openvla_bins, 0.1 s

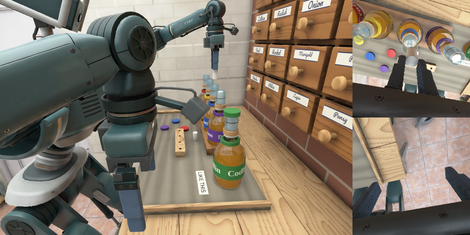R -50 109 292, 5 92 38, 0 38 -93, 110. L 161 -214 783, 6 92 38, 2 38 -93, 20. Base. Camera 443, -5 -92 -38

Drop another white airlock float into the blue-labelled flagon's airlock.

128 128 128 128 128 128 255 128 128 129 128 128 128 43 128 128 128
